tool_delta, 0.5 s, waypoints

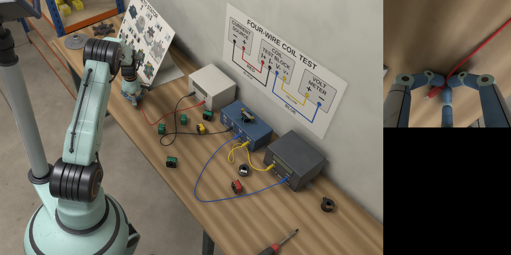R -262 1174 1123, 0 100 1, -78 0 -63, 9, tips 0 -14 132, 8 5 132, -12 7 132. Base. Camera 1173, 0 77 64, 100 0 0

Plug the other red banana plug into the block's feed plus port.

R500500501500500500496t500499500i494497500m499500500 B500500500
